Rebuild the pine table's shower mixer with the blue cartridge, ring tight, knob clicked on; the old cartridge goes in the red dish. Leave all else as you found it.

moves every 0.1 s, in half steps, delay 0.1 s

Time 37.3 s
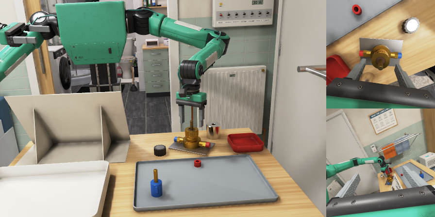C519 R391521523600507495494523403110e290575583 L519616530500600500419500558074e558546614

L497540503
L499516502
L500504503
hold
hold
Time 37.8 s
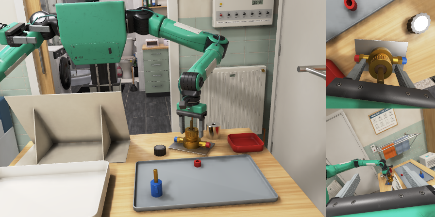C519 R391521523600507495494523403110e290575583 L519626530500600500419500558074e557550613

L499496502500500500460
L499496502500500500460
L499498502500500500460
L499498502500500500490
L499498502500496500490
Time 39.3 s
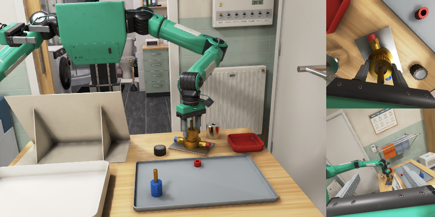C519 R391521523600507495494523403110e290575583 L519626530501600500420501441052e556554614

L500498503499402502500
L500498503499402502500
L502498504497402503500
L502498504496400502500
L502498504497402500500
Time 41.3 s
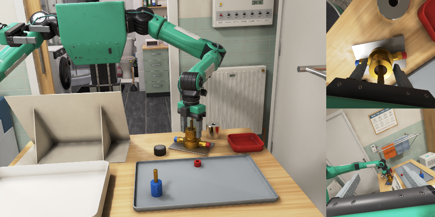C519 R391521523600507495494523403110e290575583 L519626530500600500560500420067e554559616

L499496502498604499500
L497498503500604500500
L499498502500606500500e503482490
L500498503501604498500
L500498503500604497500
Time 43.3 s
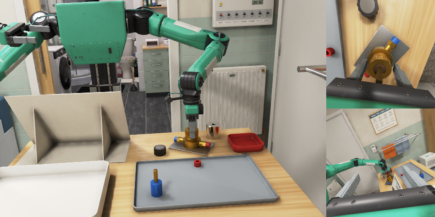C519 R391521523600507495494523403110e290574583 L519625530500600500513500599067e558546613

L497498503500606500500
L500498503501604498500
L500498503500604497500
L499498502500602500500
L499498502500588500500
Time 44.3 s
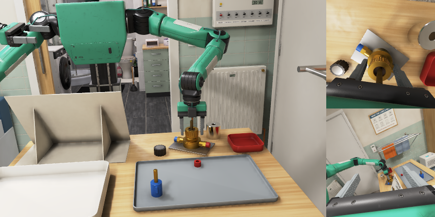C519 R391521523600507495494523403110e290574583 L519626531500600500600500494067e558544612

L498498496
L496498492
hold
hold
hold
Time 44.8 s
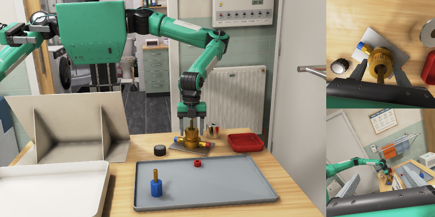C519 R391521523600507495494523403110e290574583 L519625529500600500600500494067e558544611

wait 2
L499498502498500499460
L499498502498500499460
L499498502500500500460
L500498503500500500490
L500498503500486500490
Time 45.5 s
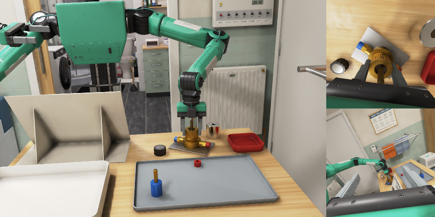C519 R391521523600507495494523403110e290574583 L519625529500600500600500494052e558544611

L500498503500460500490
L499498502500434500500
L499498502502412501500e497502495
L497498503500400503500
L497498503499394502500
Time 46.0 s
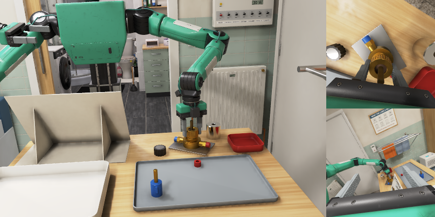C519 R391521524600507495494523403110e290574583 L519625529500600500592499539052e557545611

L497498503499396502500
L497498503499394502500
L497498503499394502500
L497498503497394503500
L496498502496394502500
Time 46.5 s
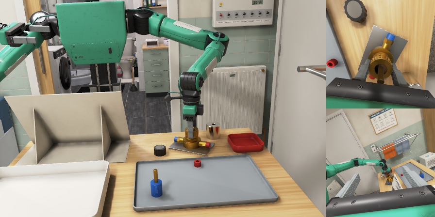C519 R391521523600507495494523403110e290574583 L519625530501600501518499598052e557547612

L496498502497394500500
L496498502497396500500
L496498502497396500500
L497498500497396500500e499506502
L497498500497394500500
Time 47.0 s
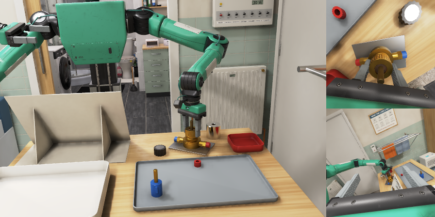C519 R391521523600507495494523403110e290574583 L519625530500600501428499569052e557550613

L498498499497394500500
L498498499497394500500
L498498499497394500500
L500498497498396499500
L500498497498396499500
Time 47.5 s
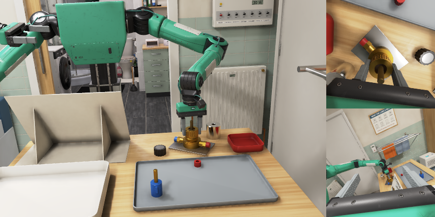C519 R391521524600507495494523403110e290575583 L519625530500600501403500476052e556552614

L500498497497394500500
L500498497497396500500
L501498498497396500500e495508496
L501498498497394500500
L501498498497394500500
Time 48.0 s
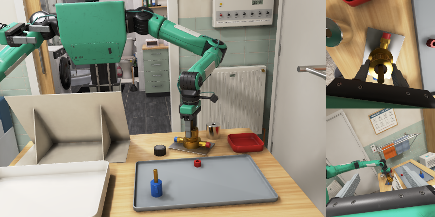C519 R391521523600507495494523403110e290575583 L518625530500600501466501406052e555555614

L501498498497396500500
L501498498497396500500
L501498498497404500500
L501498498497422500500
L500498500497446500500
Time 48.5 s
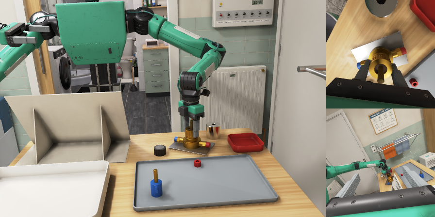C519 R391521523600507495494523403110e290575583 L518625529500600501557501418052e554559615

L500498500498476499500
hold
hold
L500498500498500499515
hold
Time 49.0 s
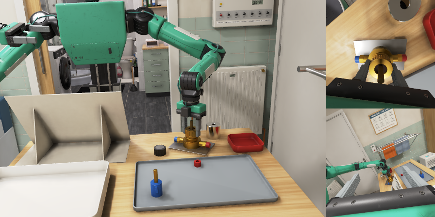C519 R391521523600507495494523403110e290575583 L519625529500600501576501435052e554560615

hold
hold
L499498504500506500500
L499498504500528500500
L500498503500554500500
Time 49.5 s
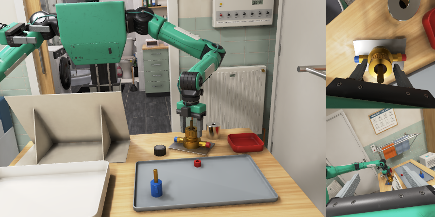C519 R391521523600507495494523403110e290575583 L519625529500600500575500434067e554560615

L500498503500578500500
L500498503498594499500
L499498502498602499500
L499498502501606498500
L499496502501606498500e503482490
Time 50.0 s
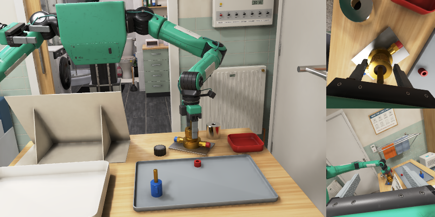C519 R391521523600507495494523403110e290575583 L519625529500600500510500401067e555557615

L499498504500606500500
L500498503500604500500
L500498503500604500500
L500496503498604499500
L499498504500604497500
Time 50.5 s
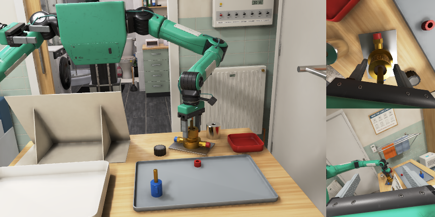C519 R391521523600507495494523403110e290575583 L519625529500600500422500438067e556553614

L497498503501604498500
L499498502500604500500
L499498502500606500500
L499498504500606500500
L499496502500604500500
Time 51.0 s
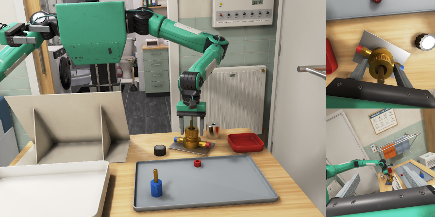C519 R391521523600507495494523403110e290575583 L519625530500600500405500531067e557550613

L500496500498604499500
L499498502498606499500
L499498502501606498500e499486489
L499498502501606498500
L500498500500604500500
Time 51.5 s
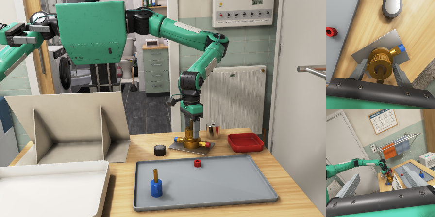C519 R391521523600507495494523403110e290575583 L519625530500600500474500597067e557548612

L499498502500604500500
L499498502501606498500
L499498502501606498500
L500498500500604500500
L500498500500604500500
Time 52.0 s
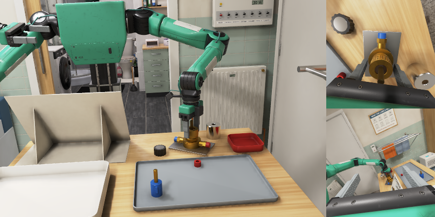C519 R391521523600507495494523403110e290575583 L519625529500600500559500581067e558545611

L499498502498602499500
L499498502498588499500
L499496502501568498500
L499496502501538498500
L499498502
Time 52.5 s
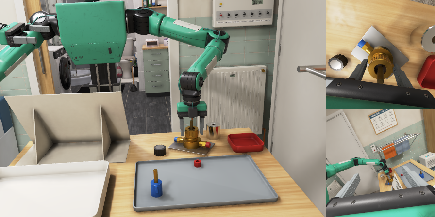C519 R391521524600507495494523403110e290575583 L519625529500600500600500499067e558544611

hold
hold
L499498502500500500460
L499498502500500500460
L499498502500500500460
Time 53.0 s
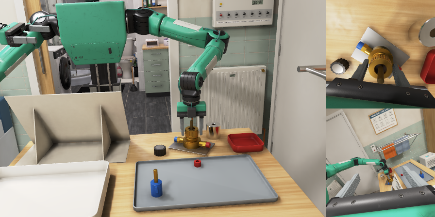C519 R391521523600507495494523403110e290575583 L519625529500600500600500493052e558544611

L500498503500500500490
L500498503499486502490
L500498503499460502490
L500498503500432500500
L499498504499412502500
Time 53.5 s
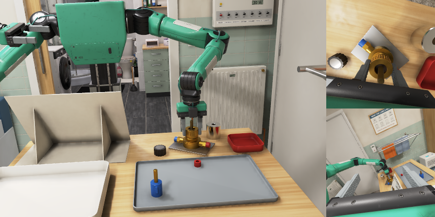C519 R391521523600507495494523403110e290575583 L519625529500600500599500514052e558544611

L499498504499400502500e498502499
L499498504499396502500
L498498506499394502500
L496498505499394502500
L496498505497396503500
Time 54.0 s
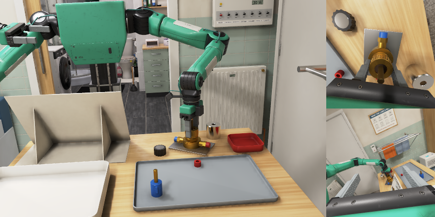C519 R391521523600507495494523403110e290574583 L520625529501600501546499589052e558545611

L496498505497396503500
L497498503499396502500
L497498503497396500500
L497498503497394500500
L497498503497394500500
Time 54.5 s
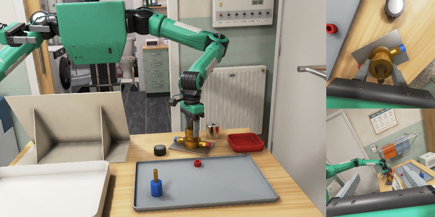C519 R391521523600507495494523403110e290574583 L519625530500600501451499587052e557548613

L497498500497396500500
L497498500498396499500e495508496
L497498500500394500500
L498498499500394500500
L498498499500394500500
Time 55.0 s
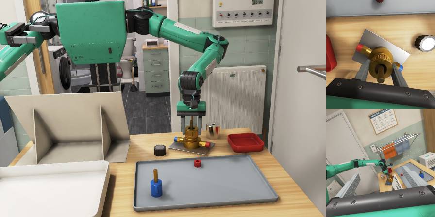C519 R391521524600507495494523403110e290575583 L519625530500600500400500507052e557550614

L500498497499396502500
L501498498499396502500
L501498498499396502500
L501498498499394502500
L501498498499394502500e495508496
